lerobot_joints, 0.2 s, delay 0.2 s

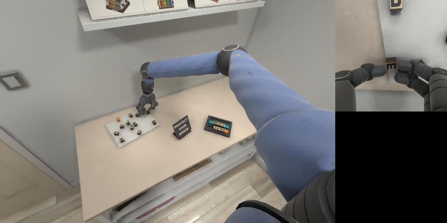R joints 84 27 -106 76 -61 -7 40, 935 -147 34, 19 5 -98, -15 99 3, 17, tips 0 -21 158, 15 19 160, -15 18 159. Torso joints 790. Camera 136 -32 808, 67 -23 -70, -32 -95 0
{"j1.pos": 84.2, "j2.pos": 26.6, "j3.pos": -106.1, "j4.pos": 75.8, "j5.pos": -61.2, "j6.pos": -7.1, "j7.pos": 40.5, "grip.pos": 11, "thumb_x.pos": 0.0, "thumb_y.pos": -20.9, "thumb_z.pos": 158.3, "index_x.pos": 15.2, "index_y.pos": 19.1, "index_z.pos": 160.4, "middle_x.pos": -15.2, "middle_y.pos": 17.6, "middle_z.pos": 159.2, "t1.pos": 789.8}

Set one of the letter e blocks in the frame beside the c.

{"j1.pos": 85.2, "j2.pos": 27.0, "j3.pos": -105.5, "j4.pos": 76.8, "j5.pos": -62.4, "j6.pos": -6.8, "j7.pos": 41.0, "grip.pos": 1, "thumb_x.pos": 0.0, "thumb_y.pos": -17.3, "thumb_z.pos": 156.6, "index_x.pos": 15.2, "index_y.pos": 15.0, "index_z.pos": 158.5, "middle_x.pos": -15.2, "middle_y.pos": 16.3, "middle_z.pos": 158.2, "t1.pos": 789.8}
